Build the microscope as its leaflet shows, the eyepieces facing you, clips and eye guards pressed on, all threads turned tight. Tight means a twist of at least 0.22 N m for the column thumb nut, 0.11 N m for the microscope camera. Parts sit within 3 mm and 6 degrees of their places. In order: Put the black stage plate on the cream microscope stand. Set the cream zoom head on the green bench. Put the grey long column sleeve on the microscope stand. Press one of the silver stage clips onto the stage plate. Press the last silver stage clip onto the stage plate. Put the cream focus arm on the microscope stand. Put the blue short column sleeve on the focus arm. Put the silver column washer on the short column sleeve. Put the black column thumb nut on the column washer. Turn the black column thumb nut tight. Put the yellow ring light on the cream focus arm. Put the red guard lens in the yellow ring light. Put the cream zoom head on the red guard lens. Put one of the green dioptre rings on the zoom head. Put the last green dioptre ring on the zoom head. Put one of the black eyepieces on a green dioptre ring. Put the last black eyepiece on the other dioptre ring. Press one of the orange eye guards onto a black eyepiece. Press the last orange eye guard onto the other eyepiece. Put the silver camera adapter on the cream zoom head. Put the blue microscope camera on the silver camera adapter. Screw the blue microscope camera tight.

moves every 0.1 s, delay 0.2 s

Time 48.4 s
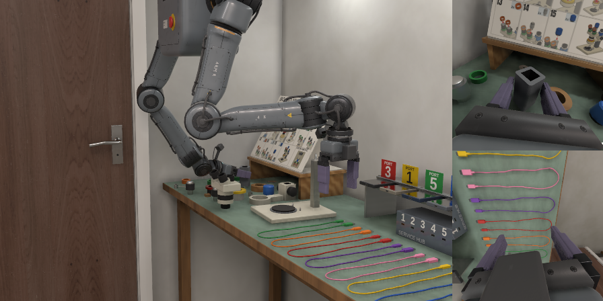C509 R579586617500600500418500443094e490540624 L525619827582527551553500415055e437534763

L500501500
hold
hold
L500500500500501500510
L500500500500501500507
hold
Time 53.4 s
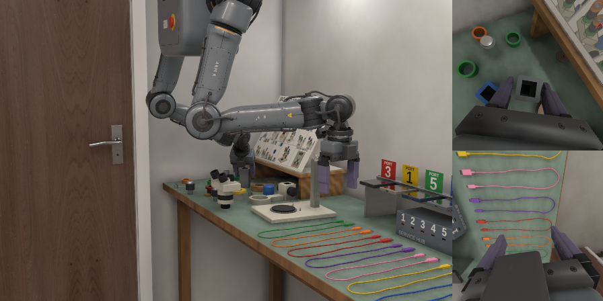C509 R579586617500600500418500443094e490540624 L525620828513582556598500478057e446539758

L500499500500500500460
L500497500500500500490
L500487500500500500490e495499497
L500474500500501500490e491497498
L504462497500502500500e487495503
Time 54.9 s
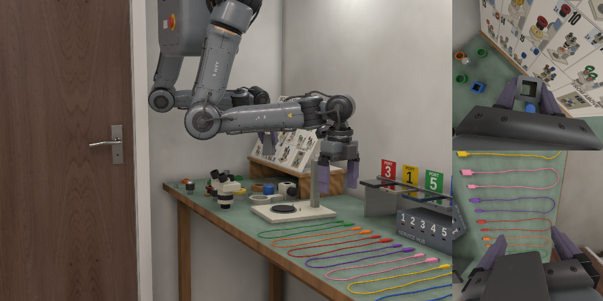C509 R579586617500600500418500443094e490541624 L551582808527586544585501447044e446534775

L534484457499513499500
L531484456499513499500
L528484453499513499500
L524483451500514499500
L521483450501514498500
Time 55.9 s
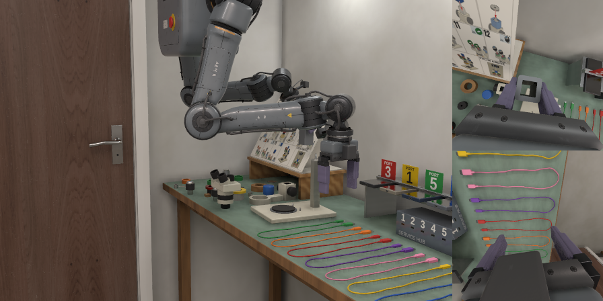C509 R579586617500600500418500443094e490540624 L579564756548584525547499412044e477532789

L508496450501507498500
L506510463500504499500
L503521479500502500500
L500523491
L500518498
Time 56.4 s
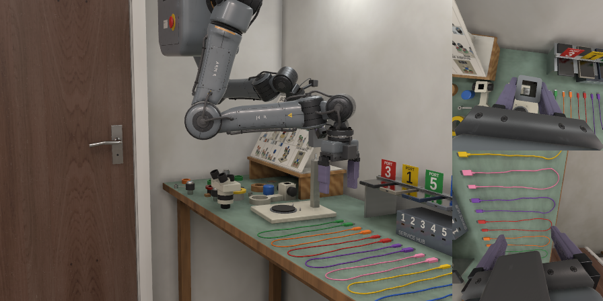C509 R579586617500600500418500443094e490540624 L583564731554582520534500406044e497528790

L500510500
hold
hold
hold
L499503500
L499506500
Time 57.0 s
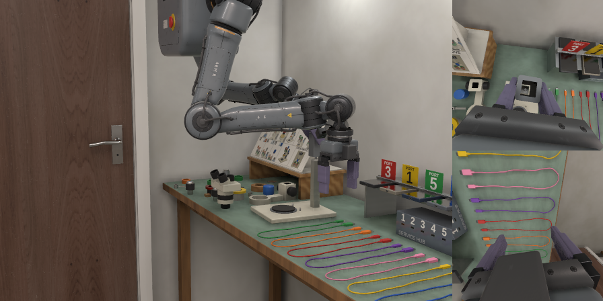C509 R579586617500600500418500443094e490540624 L583570730554582520534500406044e497529789

L500508500
L500508500
L500509499
L500511500
L500514500
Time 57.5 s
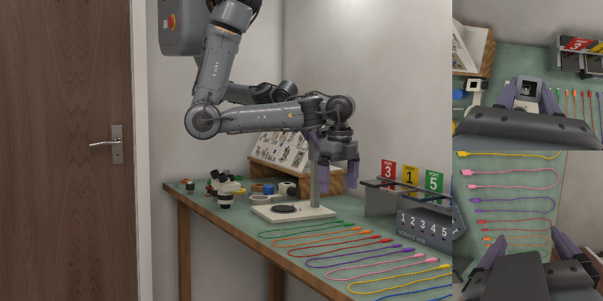C509 R579586617500600500418500443094e490540624 L583574730554582520534500406044e497529789

L499517500
L499521500
L499525500
L499527499e495507491
L499527499
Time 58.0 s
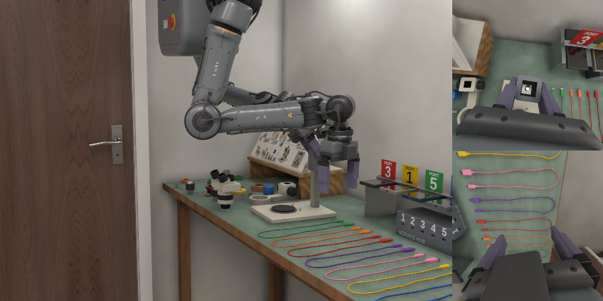C509 R579586617500600500418500443094e490540624 L583584730554582519534500406044e497529788

L499527500
L499527500
L499527499
L499526499
L499526500
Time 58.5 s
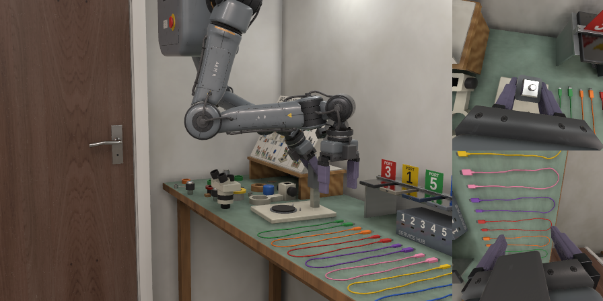C509 R579586617500600500418500443094e490540624 L583599730554582520534500406044e495532784

L499526499
L499522499
L499517499
L499512499
L499507500
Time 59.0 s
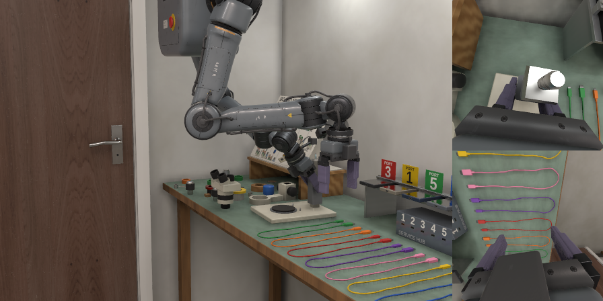C509 R579586617500600500418500443094e490540624 L583613730554582520534500406044e495534779

L499503500
hold
hold
L500500500
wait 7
L500500500500500500510
L500500500500500500506
hold
hold
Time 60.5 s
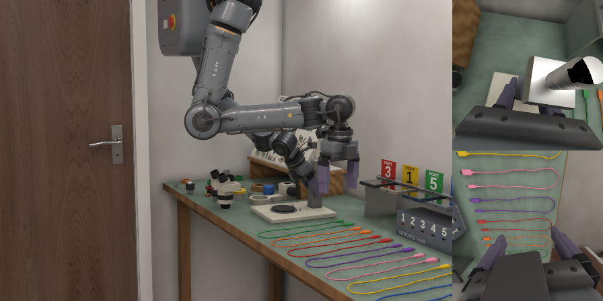C509 R579586617500600500418500443094e490540624 L583615730554582520534500406044e495535777

L498498499
L492489497
L486478495
L482468494
L481460494
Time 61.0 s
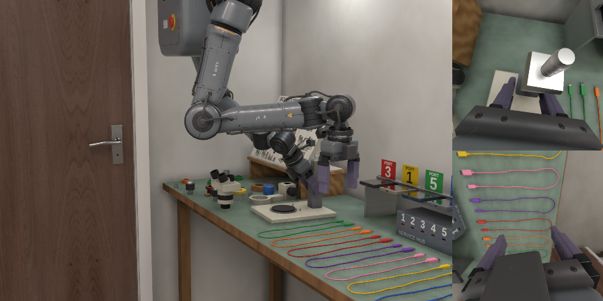C509 R579586617500600500418500443094e490540624 L581612729554582520534500406050e495534779

L488453496499499500500
L496449500497497501500
L499447504495494502500
L498448508494491502500
L497451513492488502500
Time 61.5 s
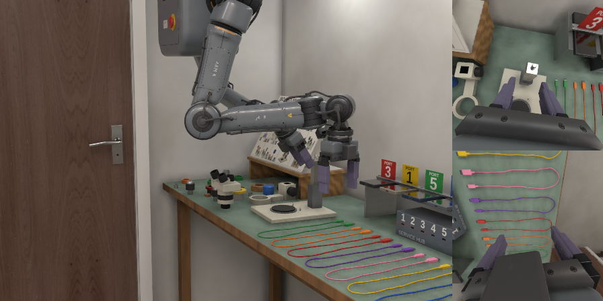C509 R579586617500600500418500443094e490540624 L574587727553583518537497407050e496529789

L497454519491486503500e482508495
L495461528490486504500e479509492
L495470535490485504500e477509490
L494483541491484504500e475510488
L493494546491484504500e475511485
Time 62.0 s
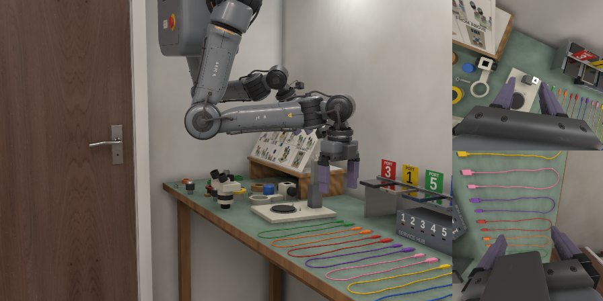C509 R579586617500600500418500443094e490540624 L572562738543589515558485420050e486532788

L493503547492484504500e477511480
L493510547492483504500e481510478
L492514548493483505500e488509478
L492516547493483505500e492509474
L492516547493483505500e496509469
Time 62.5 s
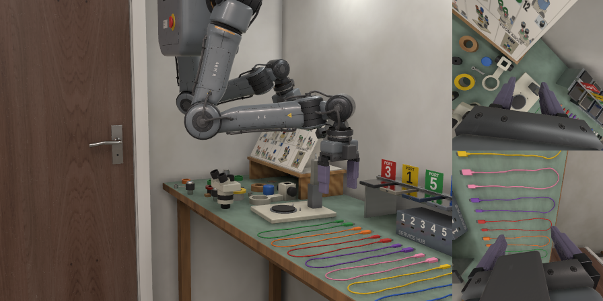C509 R579586617500600500418500443094e490540624 L568562763532594510580479445050e473538778

L492516547494482506500e502508469
L491517547495482506500e507506477
L489517546495483505500e510504485
L486517544495483505500e511501495
L483517543495483506500e510499504
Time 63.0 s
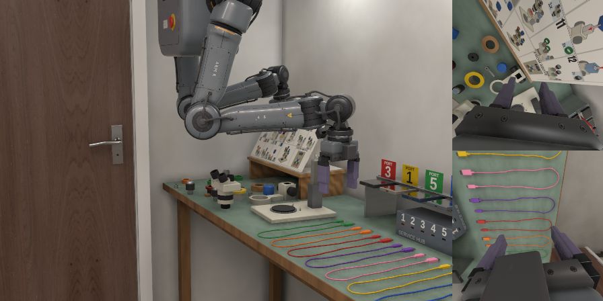C509 R579586617500600500418500443094e490540624 L563570788520598507595482476050e473542762

L479517541496482506500e507499504
L475518538497482506500e504499503
L471519534497483507500e500499506
L467518532497483506500e496499508
L463518528498482505500e491499504
